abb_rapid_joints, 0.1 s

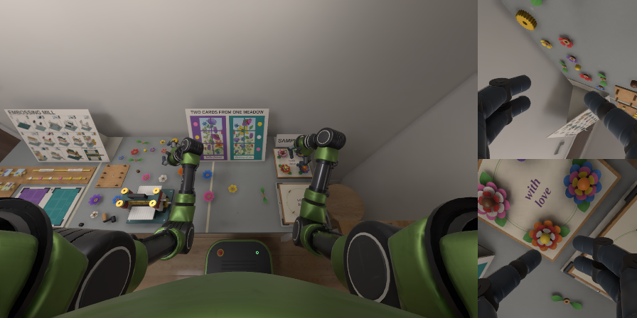R joints 16 10 115 33 -98 137, 526 -284 132, 0 0 -100, -76 -65 0, 31, tips 0 -25 145, 12 24 147, -12 23 146. L joints -3 8 100 -54 -107 -11, 584 373 120, 59 64 -49, -80 45 -39, 53, tips 0 36 145, 12 -35 147, -12 -35 146. Torso joints 609. Base. Head 0 57. Camera 103 0 801, 54 0 -84, 0 -100 0
T_ROB_R: MoveAbsJ [15.6,10.1,115.4,32.5,-98.5,136.9], vmax, fine, tool0;
T_ROB_R: g_MoveTo 31.3;
T_ROB_R: Set_thumb [0.0,-24.8,145.1];
T_ROB_R: Set_index [11.5,23.7,146.5];
T_ROB_R: Set_middle [-11.5,23.5,146.4];
T_ROB_L: MoveAbsJ [-3.0,8.1,100.3,-54.0,-107.1,-11.1], vmax, fine, tool0;
T_ROB_L: g_MoveTo 53.4;
T_ROB_L: Set_thumb [0.0,35.9,145.4];
T_ROB_L: Set_index [11.5,-34.5,146.8];
T_ROB_L: Set_middle [-11.5,-34.6,146.3];
Set_torso [608.8];
Set_base [0.0,0.0,0.0];
Set_head [0.0,57.3];

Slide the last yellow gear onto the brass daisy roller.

T_ROB_R: Set_thumb [0.0,-24.9,145.0];
T_ROB_R: Set_index [11.5,24.3,146.5];
T_ROB_R: Set_middle [-11.5,24.2,146.3];
T_ROB_L: MoveAbsJ [-0.5,14.8,93.4,-60.1,-103.0,-39.7], vmax, fine, tool0;
T_ROB_L: g_MoveTo 53.6;
T_ROB_L: Set_thumb [0.0,35.6,145.5];
T_ROB_L: Set_index [11.5,-35.3,146.8];
T_ROB_L: Set_middle [-11.5,-35.4,146.4];
Set_base [0.0,-0.1,0.0];
